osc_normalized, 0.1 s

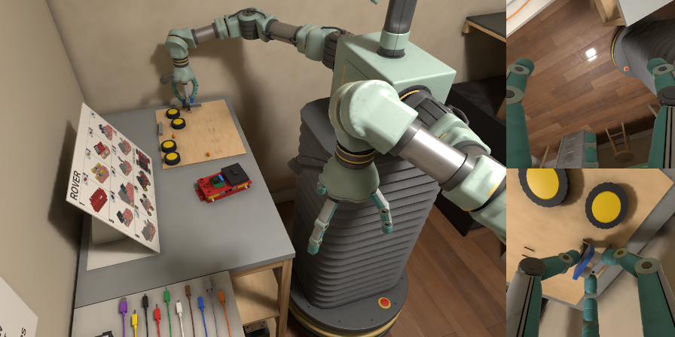R 507 -579 67, 0 0 -100, -2 -100 0, 32, tips 0 -23 147, 21 12 146, -21 12 147. L 332 368 313, 0 0 -100, 0 -100 0, 142, tips 0 82 147, 71 -41 147, -71 -41 147. Base. Camera 596 734 825, -20 -72 -67, -96 28 -2

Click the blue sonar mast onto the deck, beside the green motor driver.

[0.000, 0.000, 0.000, 0.000, 0.000, 0.000, 0.59, 0.000, 0.018, 0.007, -0.003, -0.002, 0.008, 0.004, -0.004, 0.008, 0.000, 0.000, 0.000, 0.000, 0.000, 0.000, -1.00, 0.000, 0.000, 0.000, 0.000, 0.000, 0.000, 0.000, 0.000, 0.000, 0.000, 0.000, 0.000]
